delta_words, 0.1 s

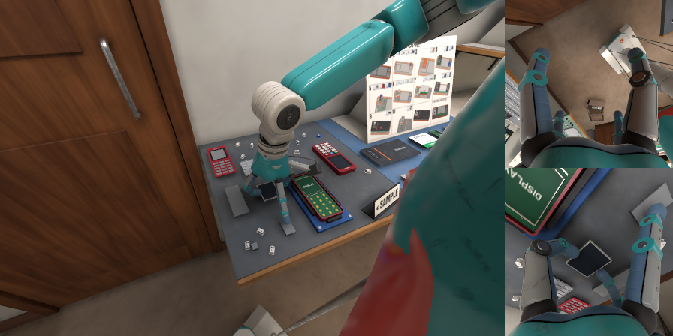R 39 346 288, -1 100 1, -93 0 -36, 38, tips 0 -26 111, 90 0 114, 0 25 112, -90 0 113. L -407 -36 42, 0 100 0, 71 0 71, 126, tips 0 73 123, 73 0 123, 0 -73 123, -73 0 123. Base. Head -45 43. Camera 1163, 0 68 73, 100 0 0

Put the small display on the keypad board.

R right 2 up 16 tipaway 0 close 15t500502499i503500498m500497499r499500500 L right 0 B500500500
